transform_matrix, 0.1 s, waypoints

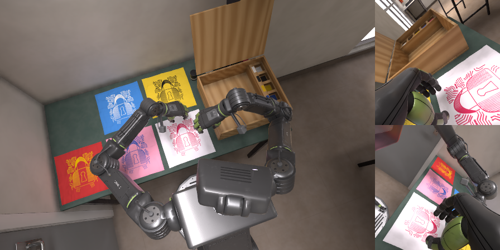R 318 -71 243, 1 1 -100, 5 100 1, 42, tips 15 18 125, 21 75 126, 4 75 125, -12 76 122, -27 78 109. L 453 25 101, -1 -1 -100, -2 100 -1, 42, tips 15 -18 124, 21 -75 125, 4 -75 125, -12 -76 122, -28 -78 109. Base. Camera 43 82 1194, 32 -8 -95, -32 -95 -3
right matrix: -0.999 0.051 0.012 0.318 0.051 0.999 0.006 -0.071 -0.012 0.007 -1.000 0.243; gripper: 0.042; thumb: 0.015 0.018 0.125; index: 0.021 0.075 0.126; middle: 0.004 0.075 0.125; ring: -0.012 0.076 0.122; little: -0.027 0.078 0.109
left matrix: -1.000 -0.019 -0.010 0.453 -0.019 1.000 -0.010 0.025 0.010 -0.010 -1.000 0.101; gripper: 0.042; thumb: 0.015 -0.018 0.124; index: 0.021 -0.075 0.125; middle: 0.004 -0.075 0.125; ring: -0.012 -0.076 0.122; little: -0.028 -0.078 0.109
base: 0.000 0.000 0.000

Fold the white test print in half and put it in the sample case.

right matrix: -0.998 0.052 0.021 0.311 0.052 0.999 0.001 -0.037 -0.021 0.003 -1.000 0.213; gripper: 0.041
left matrix: -1.000 -0.019 -0.010 0.454 -0.019 1.000 -0.009 0.023 0.010 -0.009 -1.000 0.100; index: 0.021 -0.075 0.126; little: -0.028 -0.078 0.110
base: 0.000 -0.001 -0.001
